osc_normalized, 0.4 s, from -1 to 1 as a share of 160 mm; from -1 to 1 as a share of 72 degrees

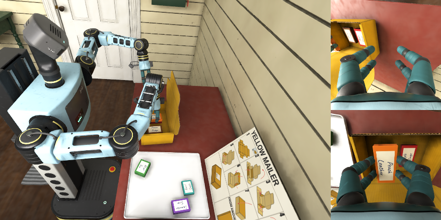R 430 76 904, 0 0 -100, -14 99 0, 39, tips 18 -28 130, 19 27 131, -19 28 131, -19 -27 131. L 385 345 920, 19 -38 -91, -8 91 -40, 46, tips 18 31 131, 19 -31 131, -19 -31 131, -19 31 131. Base. Camera 442 -581 1594, 5 72 -69, 100 0 8

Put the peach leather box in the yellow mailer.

[0.092, 0.004, -0.349, 0.000, 0.000, 0.000, 0.57, 0.000, 0.000, 0.000, 0.000, 0.000, 0.000, 0.000, 0.000, 0.000, 0.000, 0.000, 0.000, 0.000, 0.000, 0.000, 0.000, 0.000, 0.000, 0.17, 0.000, 0.000, 0.000, 0.000, 0.000, 0.000, 0.000, 0.000, 0.000, 0.000, 0.000, 0.000, 0.000, 0.000, 0.000]
